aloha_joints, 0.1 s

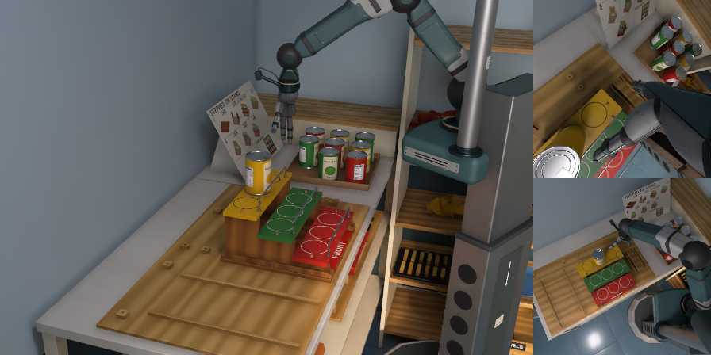R joints -45 31 95 54 103, 419 405 297, -32 51 -80, 42 -68 -60, 96, tips 20 -13 123, 26 142 99, 4 146 109. Torso joints 805. Base. Camera -896 1641 969, 68 -61 -41, -67 -75 1
[-0.790, 0.545, 1.652, 0.940, 1.806, 1.00, 0.020, -0.013, 0.123, 0.026, 0.142, 0.099, 0.004, 0.146, 0.109, 0.805, 0.000, 0.000, 0.000]

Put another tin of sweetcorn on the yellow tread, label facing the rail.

[-0.685, 0.519, 1.732, 0.892, 1.645, 1.00, 0.020, -0.013, 0.123, 0.026, 0.141, 0.099, 0.004, 0.146, 0.109, 0.805, 0.000, 0.000, 0.000]
